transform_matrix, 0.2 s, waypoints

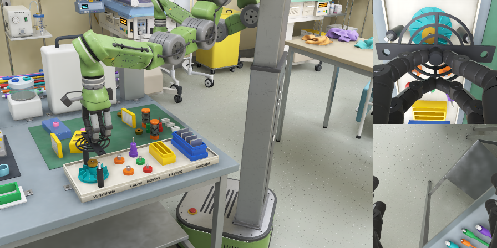R 443 -193 118, 0 0 -100, 1 100 0, 126, tips 18 -74 147, 18 74 147, -18 74 147, -18 -74 147. L 258 723 138, -1 -1 -100, 77 -64 0, 12, tips 19 15 146, 18 -13 147, -18 -4 144, -18 7 144. Base. Camera -283 1585 650, 28 -86 -43, -95 -32 3
right matrix: -1.000 0.008 -0.003 0.443 0.008 1.000 0.000 -0.193 0.003 0.000 -1.000 0.118; gripper: 0.126; thumb: 0.018 -0.074 0.147; index: 0.018 0.074 0.147; middle: -0.018 0.074 0.147; ring: -0.018 -0.074 0.147
left matrix: 0.642 0.766 -0.008 0.258 0.766 -0.642 -0.015 0.723 -0.016 0.003 -1.000 0.138; gripper: 0.012; thumb: 0.019 0.015 0.146; index: 0.018 -0.013 0.147; middle: -0.018 -0.004 0.144; ring: -0.018 0.007 0.144
base: 0.000 0.000 0.000

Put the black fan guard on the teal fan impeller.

right matrix: -1.000 0.008 -0.003 0.443 0.008 1.000 0.000 -0.193 0.003 0.000 -1.000 0.117
left matrix: 0.647 0.762 0.000 0.256 0.762 -0.647 0.001 0.734 0.001 -0.001 -1.000 0.121; gripper: 0.000; thumb: 0.019 -0.003 0.138; index: 0.018 0.013 0.133; middle: -0.018 0.015 0.133; ring: -0.018 -0.012 0.134
